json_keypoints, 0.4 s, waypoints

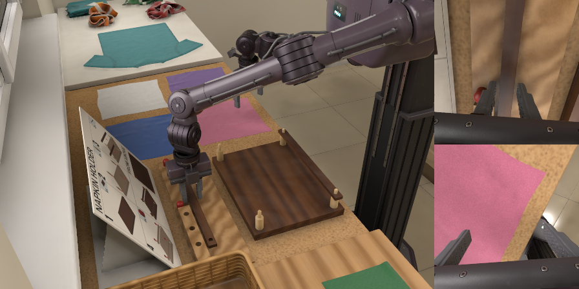R 270 -339 61, 0 0 -100, -90 -43 0, 110. L 592 42 25, 0 0 -100, -100 -1 0, 31. Base. Camera 763 900 814, -23 -78 -58, -95 32 -5
{"right": {"points": [270.8, -338.6, 181.1, 329.1, -310.8, 60.9, 211.6, -366.5, 61.3]}, "left": {"points": [592.8, 41.8, 144.8, 566.9, 41.9, 24.9, 617.9, 42.1, 24.8]}, "base": [0.0, 0.0, 0.000]}

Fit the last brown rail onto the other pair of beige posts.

{"right": {"points": [270.8, -338.7, 181.0, 329.1, -310.9, 60.8, 211.6, -366.5, 61.2]}, "left": {"points": [592.7, 41.3, 138.1, 567.0, 41.2, 18.1, 618.1, 41.7, 18.1]}, "base": [-0.5, 0.1, 0.000]}
